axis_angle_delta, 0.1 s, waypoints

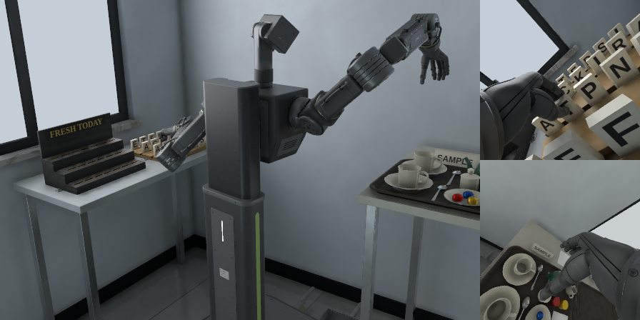R 360 -439 419, 0 0 -100, 100 0 0, 81, tips 13 -10 103, 18 89 104, 3 90 105, -11 90 102, -24 88 86. L 128 690 40, -7 47 -88, 14 -87 -47, 9, tips 13 -28 105, 20 -50 106, 5 -49 106, -8 -34 55, -18 -33 50. Base. Camera -1222 -1163 713, 67 67 -32, 70 -71 -3

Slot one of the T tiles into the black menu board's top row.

right position: 0.0 0.0 0.0
left position: 0.0 0.1 -0.2; rotation: 0.41 0.48 -0.77 0.4; gripper: 0.0; thumb: 0.2 -1.4 -0.5; index: -0.2 0.5 -0.3; middle: -0.1 0.5 -0.4; ring: 0.0 0.0 -0.1; little: 0.0 0.0 -0.1
base: 0.0 0.0 0.0
